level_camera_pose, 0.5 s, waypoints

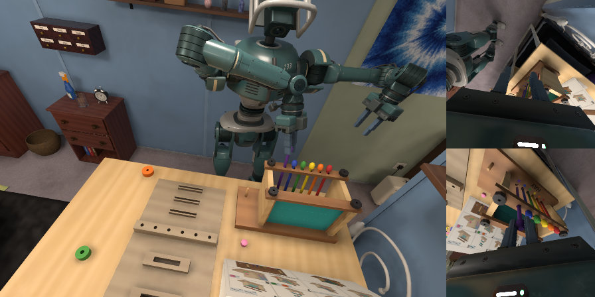R 265 450 488, 15 91 -39, 75 15 65, 17. L 561 424 604, -20 98 -4, 22 1 -97, 39. Base. Camera 719, 6 69 72, 100 -9 0
R566613372515591461575515565017 L640606401480598496522501403039 B500500500

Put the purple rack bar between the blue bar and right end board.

R566619371515591461575515565000
